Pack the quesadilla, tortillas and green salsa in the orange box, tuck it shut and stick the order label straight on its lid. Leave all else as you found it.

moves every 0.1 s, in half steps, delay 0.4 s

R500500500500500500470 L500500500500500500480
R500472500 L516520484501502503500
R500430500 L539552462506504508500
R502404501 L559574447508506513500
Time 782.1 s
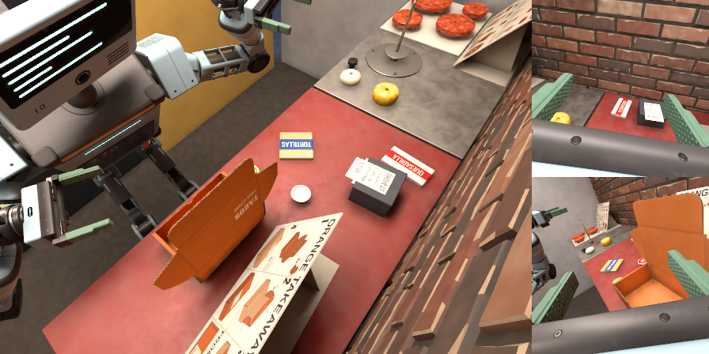C558 R418622316591508540539512409110e328682278 L519601429588507453452514413110e482665487

R499396502 L562578444508506513500
R497422501 L558578443507506511500
R498464499 L558578443507506511500
L558578443509506511500
L560578444509506511500
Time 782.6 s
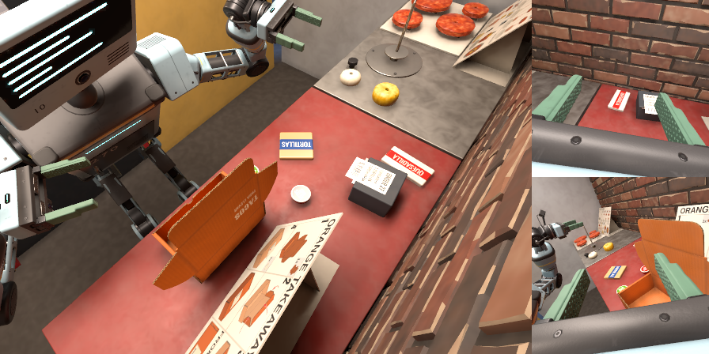C558 R418604316591508540539512409080e336667273 L530614419585516450448514416090e481671486

L560576444508506513500
L559574441508506513500
L553568439508506515500e523464488
L549560440508506515500e527472475
L544554441510506516500e533504441
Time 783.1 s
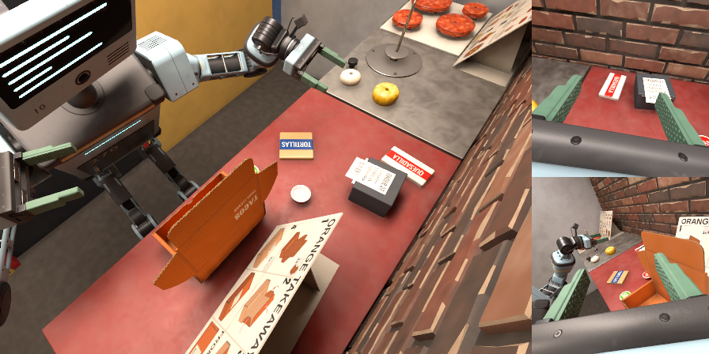C558 R418599316592508540539512409080e338663272 L546635403580529447442515420090e481670485

L540548433511508518500e539526410
L536544421514510523500e543516398
R500500500 L530536413515510526500e541498389
L525526407516510528500
L516516402518510531500
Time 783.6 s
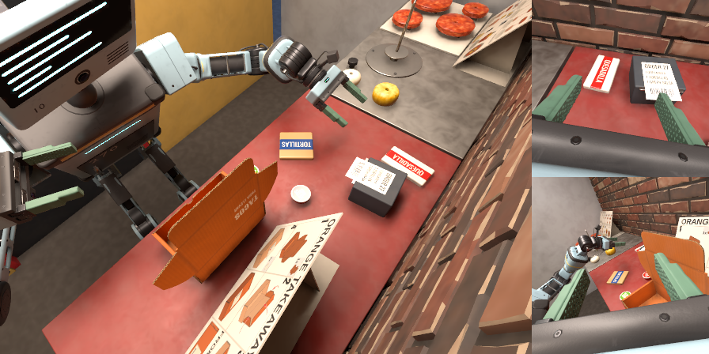C558 R418599316592508540538512409080e338663272 L558652386571546446435512425090e489668473

L510508402518510531500
L504498409518510529500
L499490416516510528500
L497488442510506520500
L497494476506502508500
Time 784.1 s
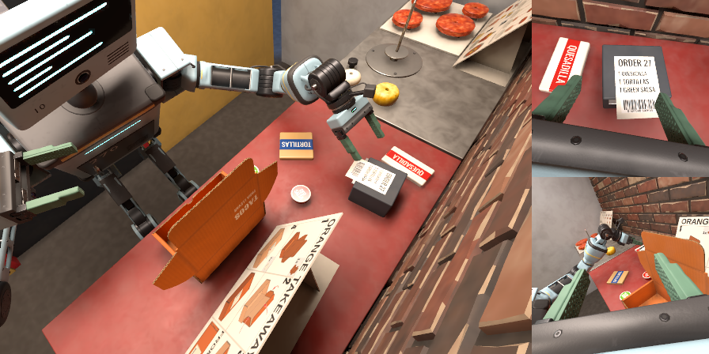C558 R418599316592508540538512409080e338663272 L564660361550570450426505433090e498663440

hold
hold
hold
B500502501
B500507502
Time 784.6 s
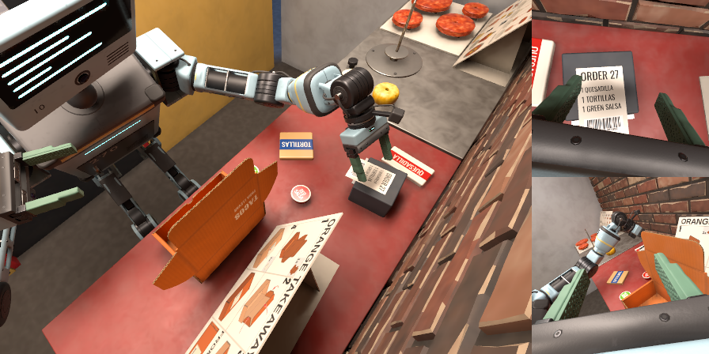C558 R418599316592508540539512409080e338663272 L563658348537581455422500437090e498652422

B501513504
B501520506
B501525507
B502529508
B502532510
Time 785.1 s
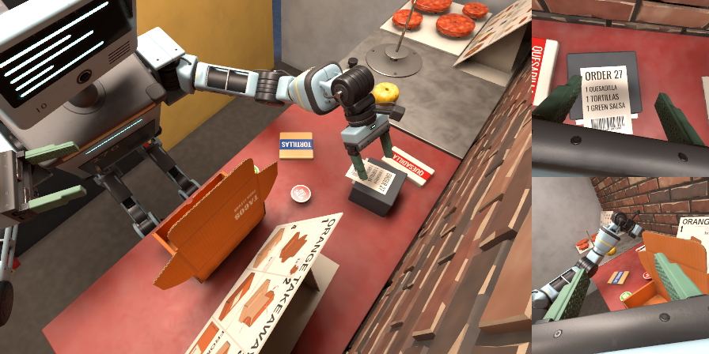C558 R420599318591507540539512409080e341663273 L566658351537581455423500437090e500653425

B502534511
B501535511
B501535510
B502534510
B502531509
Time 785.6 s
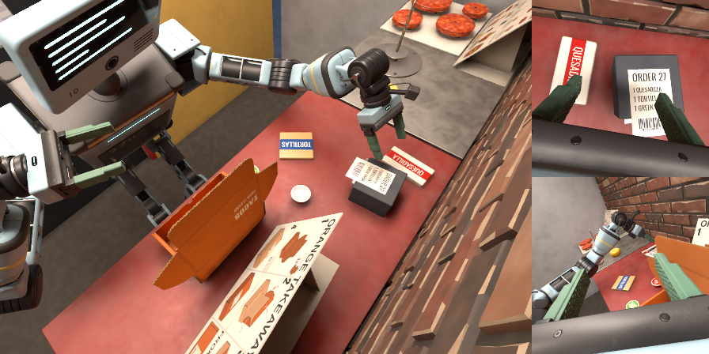C558 R435599330590508543542512410080e357663283 L580658369539581456425500434090e512653440

B501526508
B501521506
B501516505
B501511503
hold
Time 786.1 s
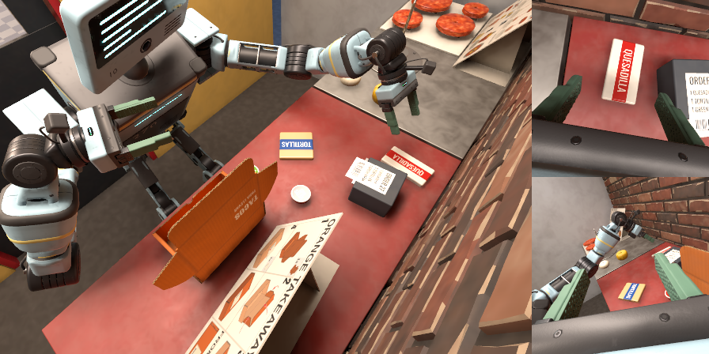C558 R451599345588508546545512412080e375663295 L594659389540581457427500431090e523653457

hold
hold
hold
hold
L501520463
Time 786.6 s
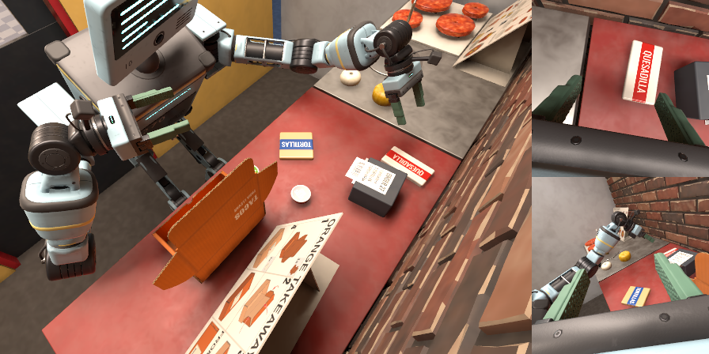C558 R456599349588508547546512412080e380663299 L598658394541581458428500431090e527653462

L501538425
L499548405
L500542414
L499526445
hold
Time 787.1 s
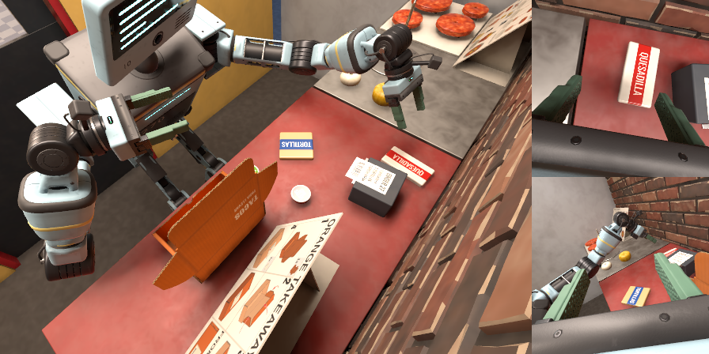C558 R455599349588508547546512412080e380663299 L598662386541581458428500431090e526653456

hold
hold
L506536495
L511570491498500499500
L512584489
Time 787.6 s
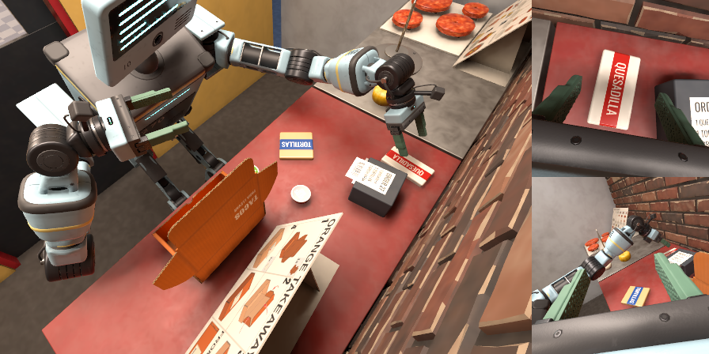C558 R455599349588508547546512412080e380663299 L598668374541581458428500431090e524652447

L512570489
L509556490
L507542492
L504526495
L503516499
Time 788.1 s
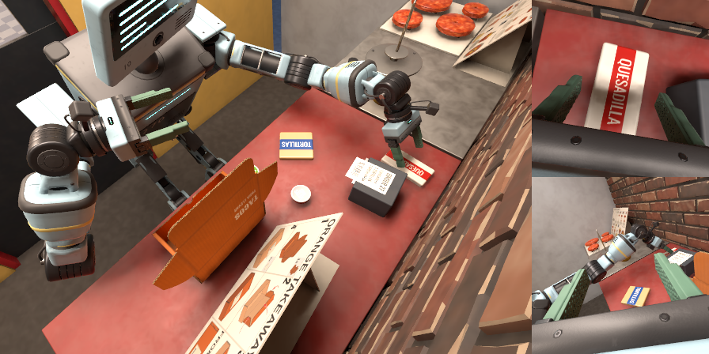C558 R455599349588508547546512412080e380663299 L600684372541581457428500431090e522658446

hold
hold
L500500500500502500460
L499500502500500500460
L499500502500500500460
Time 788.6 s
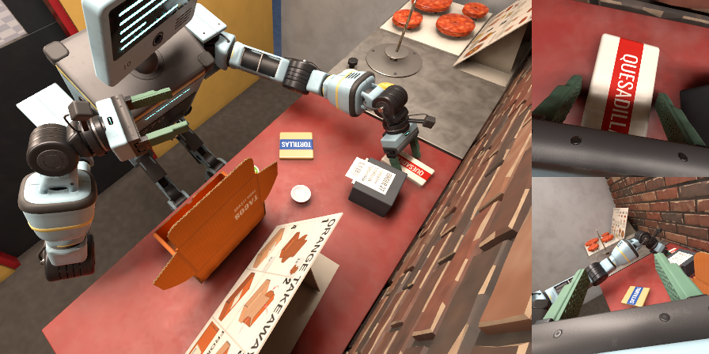C558 R455599349588508547546512412080e380663299 L601690371541581457428500431090e522659445

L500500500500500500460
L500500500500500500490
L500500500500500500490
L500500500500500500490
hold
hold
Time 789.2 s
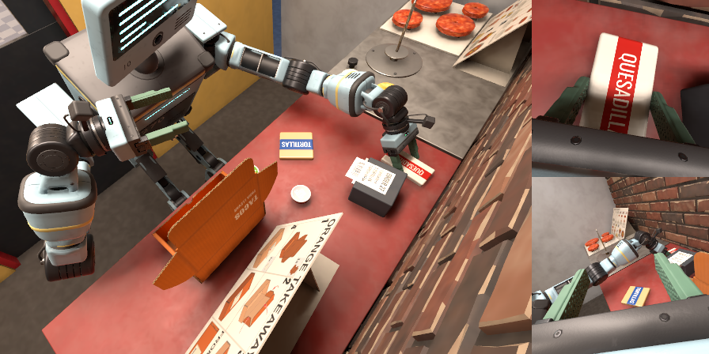C558 R455599349588508547546512412080e380663299 L601690371541581457427500431074e522660445

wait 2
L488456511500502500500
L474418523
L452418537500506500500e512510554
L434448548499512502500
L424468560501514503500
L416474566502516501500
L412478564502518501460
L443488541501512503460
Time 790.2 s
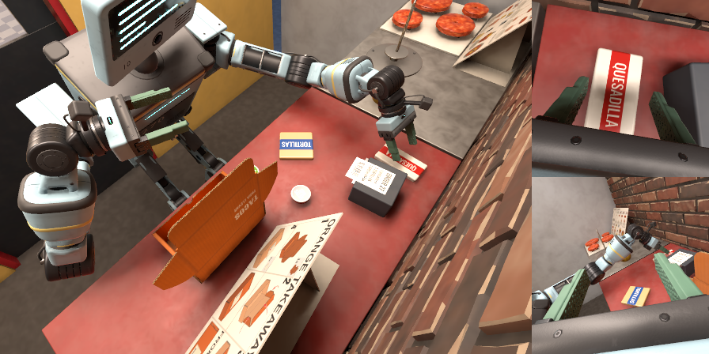C558 R455599349588508547546512412080e380663299 L592676379539580455425500434075e524662457

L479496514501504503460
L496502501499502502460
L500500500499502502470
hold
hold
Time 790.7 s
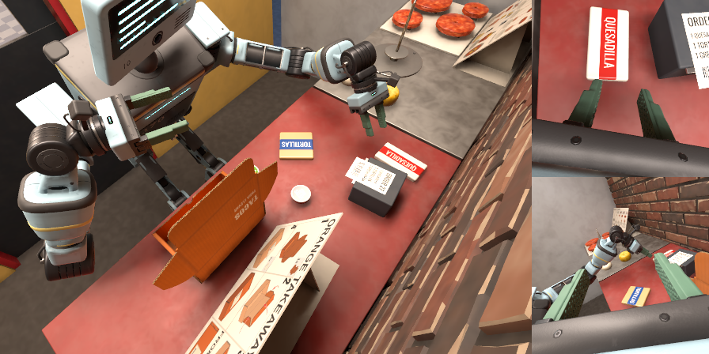C558 R455599349588508547546512412080e380663299 L576671391534581452418500442030e524668473

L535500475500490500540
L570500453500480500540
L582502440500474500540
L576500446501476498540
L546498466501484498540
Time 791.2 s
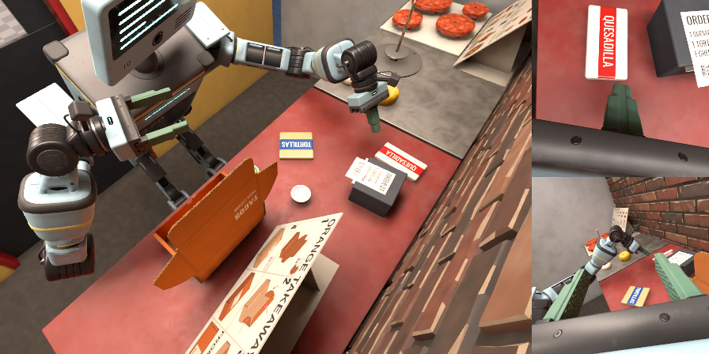C558 R455599349588508547546512412080e380663299 L579671389535581452419500441002e525666471

L516498488501494498540
L504500499501498498530
hold
L500500500
L501504498
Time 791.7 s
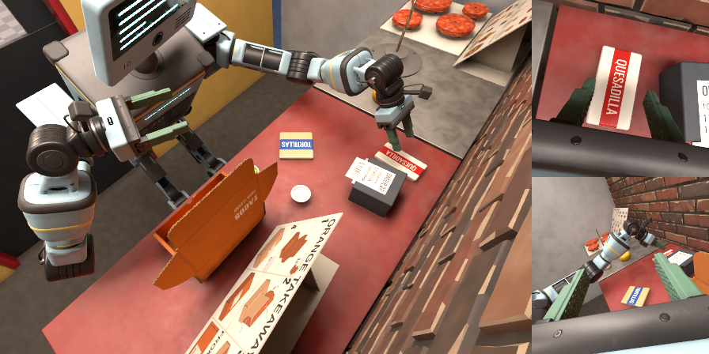C558 R455599349588508547546512412080e380663299 L593671379541581459430500429074e524658454

L506532495
L510560488497502501500
L511568487
L510560488500502500500
L509548490
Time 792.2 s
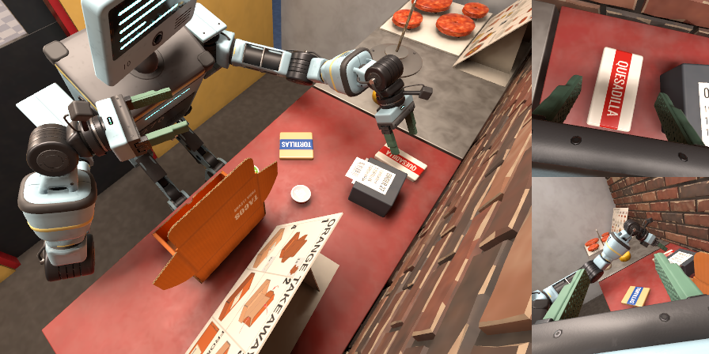C558 R455599349588508547546512412080e380663299 L594674378542581459430501429090e524659454

L506538494
L503524497
L501514498
L500506500
hold
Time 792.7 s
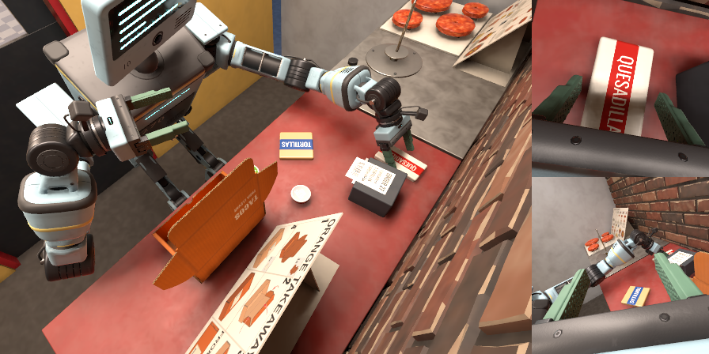C558 R455599349588508547546512412080e380663299 L596689375541581458429500430090e523664452

L500500500500500500460
L500500500500500500460
L500500500500500500460
L500500500500500500460
L500500500500500500490
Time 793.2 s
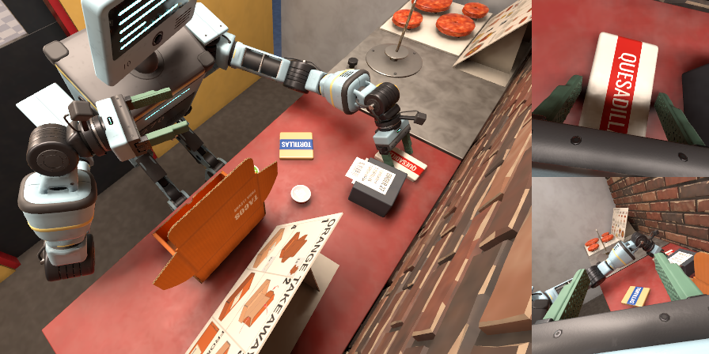C558 R455599349588508547546512412080e380663299 L596691375541581458429500430089e522665452

L500500500500500500490
L500500500500500500490
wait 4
L489456507
L474414517500504500500
L448402523498510499500
L427420525500516500500e507502544
L414436527502520501500e503510543
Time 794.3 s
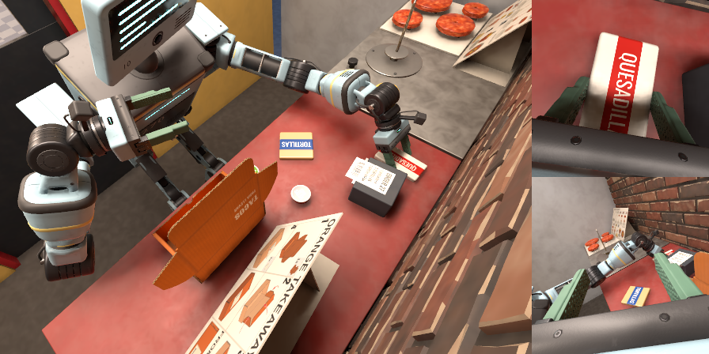C558 R456599349588508547546512412080e380663299 L596688376541581458429500430074e523664453

L407440527501520503500
L402446525499522502500
L397450520500526500500
L393458512502528501500
L389464505502532501500
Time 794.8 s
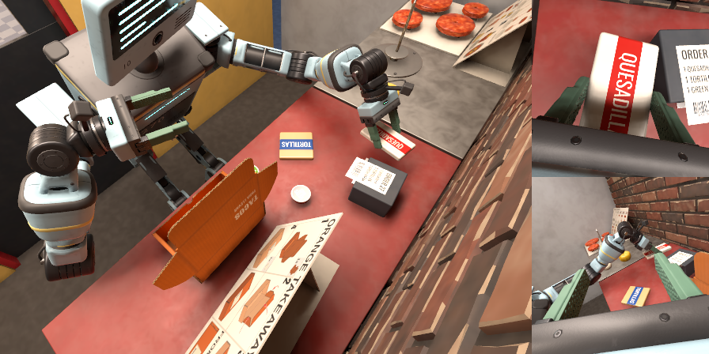C558 R455599349588508547546512412080e379663299 L577666383535581453420500440074e525664464

L388472496500534500500e503490516
L386480489499536502500e504486514
L384486482501538503500e505480510
L383494478502538501500e502488492
L385498474500538500500e499500477
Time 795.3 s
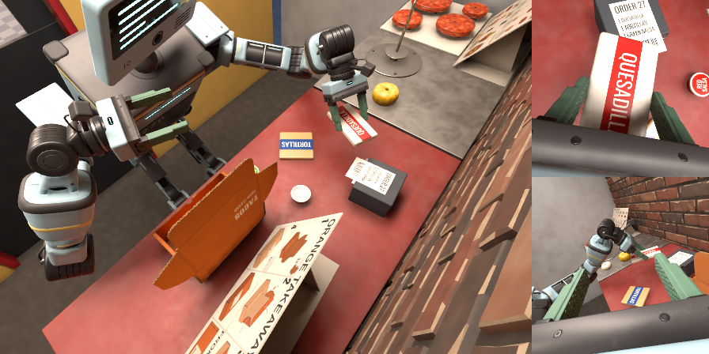C558 R455599349588508547546512412080e380663299 L548656385522580445407501463074e525663471

L386502470499540502500
L389502467501540503500
L389502467502538501500
L390504463500538500500
L394506458500538500500
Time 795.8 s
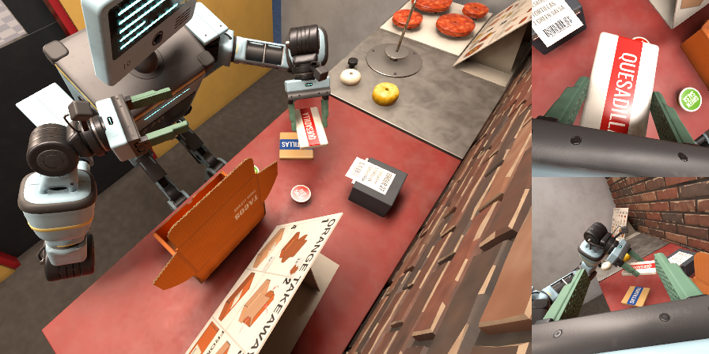C558 R455599349588508547546512412080e380663299 L518654379502581441400500497074e526662468

L402508446499536502500
L407512437499534502500
L416516427500530500500
L425518418498526499500
L436520410498522499500
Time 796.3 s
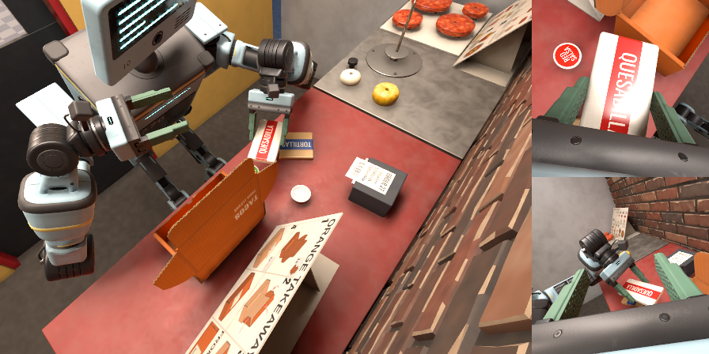C558 R455599349588508547546512412080e380663299 L489655368481581444405500531074e522663450

L446522407500520500500
L448522406500520500500
L449520404497520501500
L449520404497518501500
L455520412498516499500
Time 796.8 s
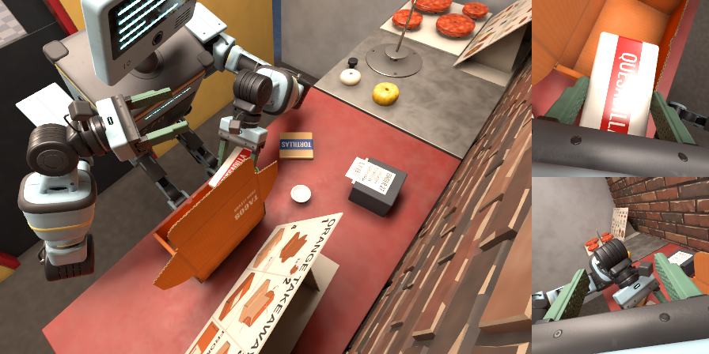C558 R455599349588508547546512412080e380663299 L469660346469581451415500553074e513662429

L471514445498510499500
L492504479
hold
L504498501500500500500
hold
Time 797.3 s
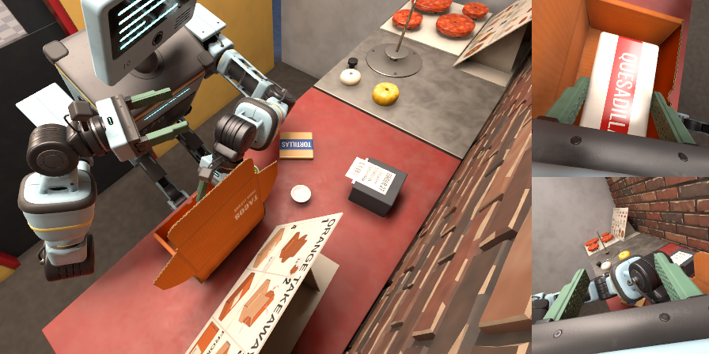C558 R455599349588508547546512412080e379663299 L456666324461581456425500566074e500659412

L500506500
L497536503
L494568505
L494580505
L494576505e495552515
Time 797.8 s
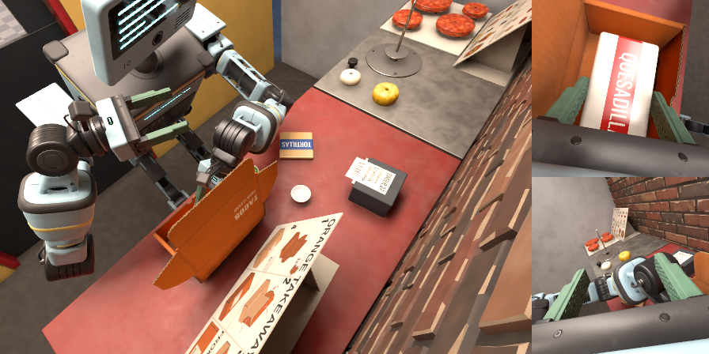C558 R455599349588508547546512412080e379663299 L456666324461581456425500566074e500659412

L497564503
L499550502
L502530501
L500516500
L500508500
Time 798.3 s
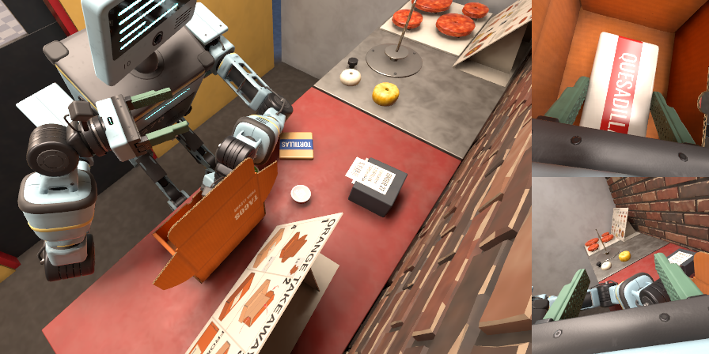C558 R455599349588508547546512412080e380663299 L455685325461581456425500566074e499671416

L500508500503498499515
hold
hold
hold
hold
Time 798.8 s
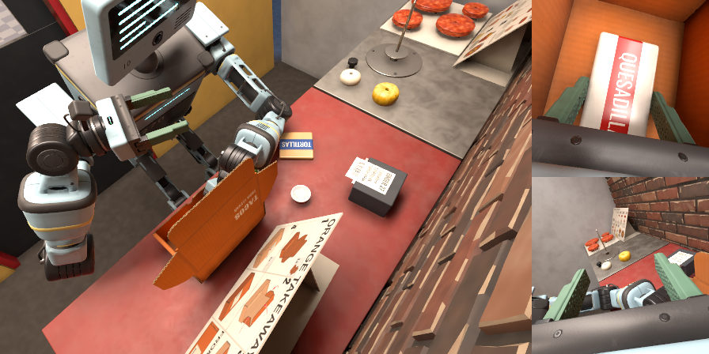C558 R455599349588508547546512412080e380663299 L455689325460580456425500566074e499674417

hold
R511518491501510511500 L510464507
R520538483501518523500 L517422518
R523544482502522528500 L521400532
R523544482504524528500 L526410544500498500521
R524546484504524528500 L531428562503492499500
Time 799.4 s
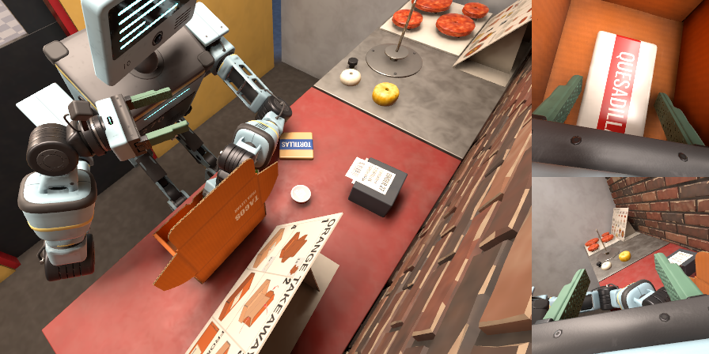C558 R455600349588508547545513412080e379662298 L455689325461581456425500566089e500672417

R522546484502524528500 L534448578503486499500
R521546488502524528500 L541468589503480499500
R522546490502524528500 L549486591504476499500e541510568
R523548495502524528500 L561500586506472500500e538516573
R520548496502524528500 L569512579507470498500e536514579
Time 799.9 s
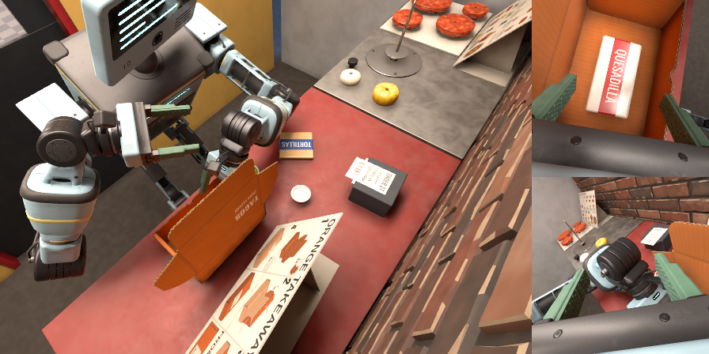C558 R462612344591530528521524405080e378656297 L462666337463581455422500563110e509663423

R521550500502524528500 L578518573505470497500e531514581
R520550502502526526500 L581522570504470499500
R520552509500526525500 L578524571504472499500
R521552513500526525500 L576522572505476497500
R521554519502526526500 L575520574504480499500
